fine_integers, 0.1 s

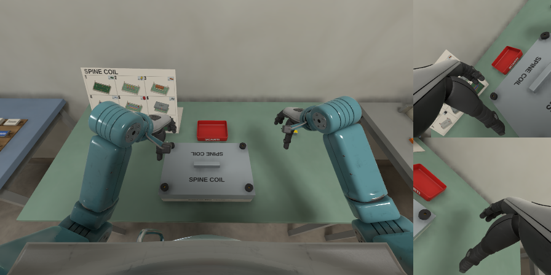R 462 -266 211, 0 0 -100, 100 -3 0, 93, tips 15 -9 124, 24 97 126, 6 101 125. L 400 127 244, 0 1 -100, -98 21 0, 93, tips 15 9 124, 24 -97 126, 6 -101 125. Base. Head 0 53. Camera 101 0 667, 60 0 -80, 0 -100 0
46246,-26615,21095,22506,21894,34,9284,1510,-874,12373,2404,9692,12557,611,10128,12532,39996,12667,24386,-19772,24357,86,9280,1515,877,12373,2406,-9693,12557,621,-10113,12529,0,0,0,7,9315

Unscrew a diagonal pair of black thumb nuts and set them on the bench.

41971,-23365,18939,22907,21531,-19,7157,1513,275,12454,2395,8560,12552,612,8925,12532,41525,12990,22285,-15049,27550,19,7153,1518,-272,12454,2398,-8561,12551,621,-8911,12528,-1,3,0,-2,9320
